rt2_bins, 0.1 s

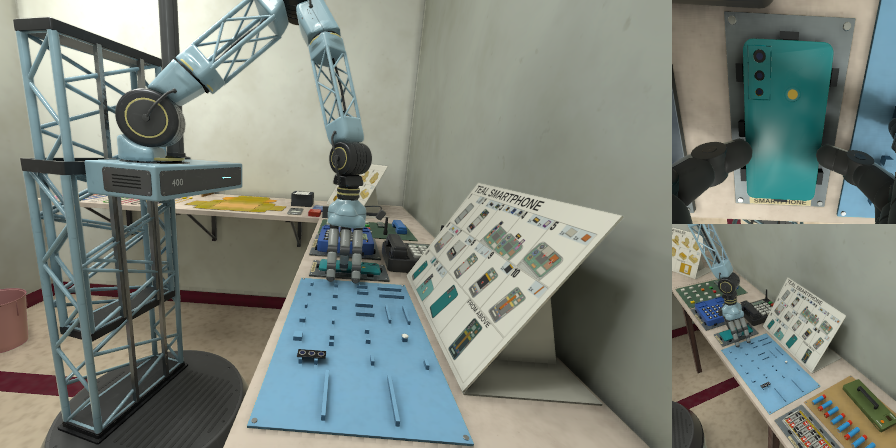R 562 107 23, 0 1 -100, 23 -97 -1, 59, tips 0 -42 164, 30 107 170, 0 41 165, -30 106 171. Camera 740 -684 314, -25 94 -22, 96 27 6

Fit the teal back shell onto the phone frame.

0 128 128 130 128 128 128 154 128 128 129 128 130 127 128 129 129 128 128 128
